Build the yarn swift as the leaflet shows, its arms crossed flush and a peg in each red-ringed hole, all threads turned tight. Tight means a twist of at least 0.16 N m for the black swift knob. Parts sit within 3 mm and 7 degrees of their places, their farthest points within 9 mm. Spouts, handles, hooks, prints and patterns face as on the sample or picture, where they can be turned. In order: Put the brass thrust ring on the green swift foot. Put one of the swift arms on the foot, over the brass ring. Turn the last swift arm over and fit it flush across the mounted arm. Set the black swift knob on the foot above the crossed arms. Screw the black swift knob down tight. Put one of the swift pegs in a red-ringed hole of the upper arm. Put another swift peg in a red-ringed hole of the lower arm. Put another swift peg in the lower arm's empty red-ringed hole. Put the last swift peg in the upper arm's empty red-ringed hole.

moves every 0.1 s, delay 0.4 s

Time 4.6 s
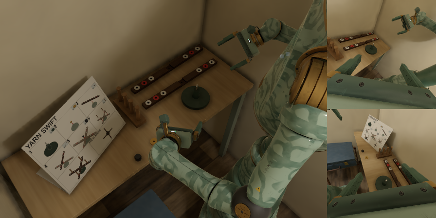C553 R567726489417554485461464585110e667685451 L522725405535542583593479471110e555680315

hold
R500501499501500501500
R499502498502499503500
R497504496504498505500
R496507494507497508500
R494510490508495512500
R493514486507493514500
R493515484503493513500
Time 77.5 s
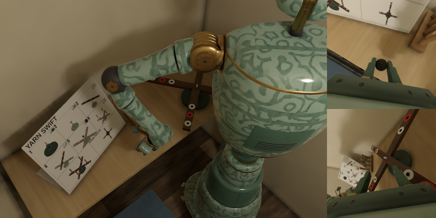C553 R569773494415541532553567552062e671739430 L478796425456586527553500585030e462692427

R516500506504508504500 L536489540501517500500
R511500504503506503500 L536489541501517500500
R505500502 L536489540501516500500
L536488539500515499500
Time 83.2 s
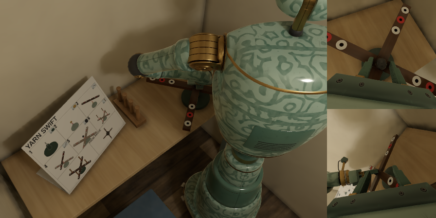C553 R586774500425523562558568545062e680737421 L544785505500586552600500500046e480710460

L501498500484500500500
L501504501482500501500
L501506502482500500500
L500507502483500500500
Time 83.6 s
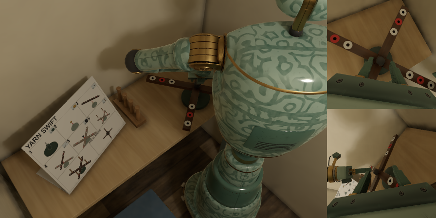C553 R586774500425523562558568545062e680737421 L544776503500590543600500501046e478705462

L501507501485500500500
L501505500488500500500
L501503500492499500500
L500502500495499500500
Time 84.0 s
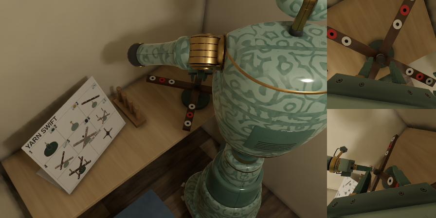C553 R586774500425523562558568545062e680737421 L544778504500598519600500501046e480703468

L500502499497500500500
hold
L500500500
hold
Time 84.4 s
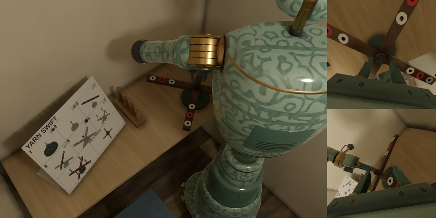C553 R586774500425523562558568545062e680737421 L545780504500600503600500501046e483703472

hold
L500500500499500500500
hold
L500500500500500500500
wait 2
